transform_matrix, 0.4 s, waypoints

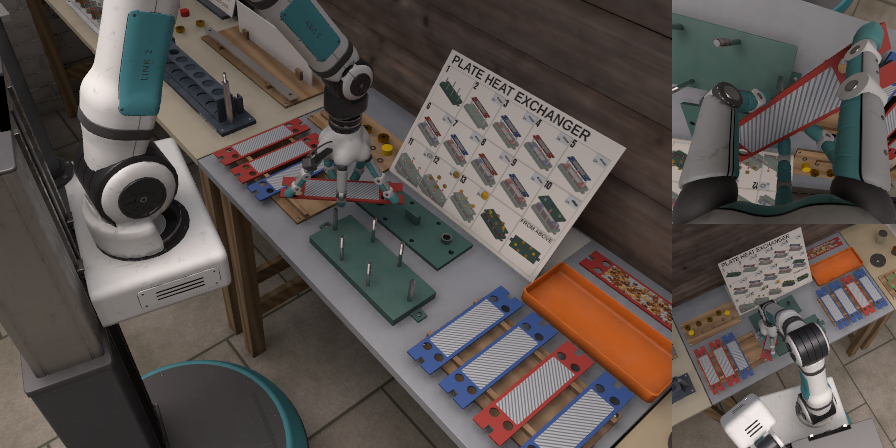R 444 71 115, 0 0 -100, 48 88 0, 59, tips 0 -39 147, 102 -33 138, 20 30 146, -21 30 146, -102 -33 138. Base. Camera 50 -701 886, 31 63 -71, 90 -43 2
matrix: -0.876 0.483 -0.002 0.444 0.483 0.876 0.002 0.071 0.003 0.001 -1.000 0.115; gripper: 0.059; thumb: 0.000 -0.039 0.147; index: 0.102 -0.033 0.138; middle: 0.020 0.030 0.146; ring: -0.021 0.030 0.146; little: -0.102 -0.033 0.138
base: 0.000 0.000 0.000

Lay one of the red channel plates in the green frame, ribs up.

matrix: -0.549 0.836 -0.001 0.450 0.836 0.549 -0.001 -0.001 -0.001 -0.001 -1.000 0.114; gripper: 0.044; thumb: 0.000 -0.035 0.146; index: 0.106 -0.034 0.135; middle: 0.019 0.028 0.145; ring: -0.020 0.028 0.146; little: -0.106 -0.034 0.135
